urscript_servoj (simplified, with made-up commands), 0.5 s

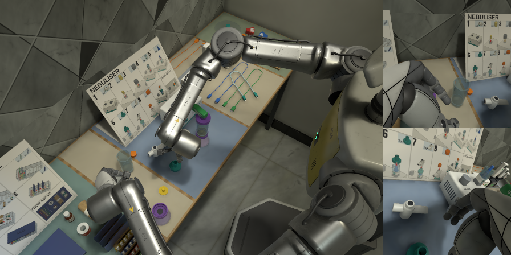R joints 94 14 -105 78 -103 89 -30, 576 14 928, 4 3 -100, 45 -90 -1, 72, tips 11 7 134, 26 95 135, 7 95 135, -11 43 72. L joints 42 57 -38 99 84 -55 37, 679 223 1012, -24 -56 -79, -96 25 12, 14, tips 15 -29 134, 16 -73 135, 7 -47 80, -11 -43 71. Torso joints 803. Base. Camera 331 572 1915, 19 -56 -81, -94 -35 2
right: servoj([1.6477, 0.2498, -1.8254, 1.3636, -1.7920, 1.5475, -0.5312])
right: rq_move(78)
right: set_thumb([0.011, 0.007, 0.134])
right: set_index([0.026, 0.095, 0.135])
right: set_middle([0.007, 0.095, 0.135])
right: set_ring([-0.011, 0.043, 0.072])
left: servoj([0.7351, 0.9882, -0.6660, 1.7292, 1.4714, -0.9573, 0.6422])
left: rq_move(220)
left: set_thumb([0.015, -0.029, 0.134])
left: set_index([0.016, -0.073, 0.135])
left: set_middle([0.007, -0.047, 0.080])
left: set_ring([-0.011, -0.043, 0.071])
set_torso([0.803])
set_base([0.000, 0.000, 0.0000])

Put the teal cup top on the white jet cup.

right: servoj([1.5736, 0.1505, -1.8585, 1.2046, -1.8239, 1.5071, -0.6422])
right: rq_move(77)
right: set_middle([0.006, 0.096, 0.135])
right: set_ring([-0.010, 0.043, 0.071])
left: servoj([0.7351, 0.9900, -0.6668, 1.7319, 1.4697, -0.9602, 0.6443])
left: set_thumb([0.016, -0.029, 0.134])
left: set_index([0.016, -0.072, 0.135])
